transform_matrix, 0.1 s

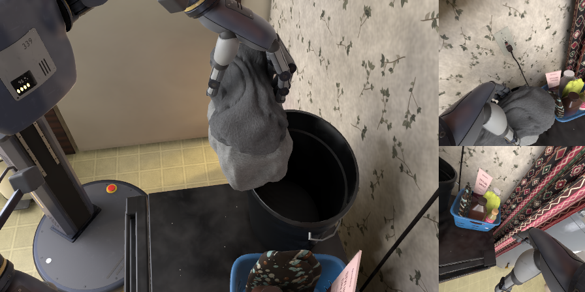R 604 -344 303, 0 0 -100, 100 0 0, 96, tips 15 -12 123, 21 106 124, 4 106 125, -13 107 122, -28 104 102. L 648 11 434, 11 -18 -98, -84 -54 1, 80, tips 0 3 123, 22 -93 125, 4 -92 126, -12 -92 121, -29 -88 108. Camera 812 -349 815, -31 53 -79, 87 50 -1
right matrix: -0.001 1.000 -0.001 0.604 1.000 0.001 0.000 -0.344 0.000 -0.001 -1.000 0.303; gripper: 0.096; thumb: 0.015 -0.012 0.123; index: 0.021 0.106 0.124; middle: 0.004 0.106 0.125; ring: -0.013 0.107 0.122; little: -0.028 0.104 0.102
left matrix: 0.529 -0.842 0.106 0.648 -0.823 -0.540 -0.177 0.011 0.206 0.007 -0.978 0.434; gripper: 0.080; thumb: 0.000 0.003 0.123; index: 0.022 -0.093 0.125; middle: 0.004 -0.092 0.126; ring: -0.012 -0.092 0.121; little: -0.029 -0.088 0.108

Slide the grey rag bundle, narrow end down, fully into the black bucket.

right matrix: -0.001 1.000 0.000 0.603 1.000 0.001 0.000 -0.345 0.000 0.000 -1.000 0.304
left matrix: 0.530 -0.841 0.112 0.683 -0.823 -0.541 -0.175 0.043 0.207 0.001 -0.978 0.436; gripper: 0.066; thumb: 0.000 -0.029 0.125; index: 0.021 -0.083 0.126; middle: 0.004 -0.083 0.125; ring: -0.012 -0.084 0.121; little: -0.028 -0.084 0.109
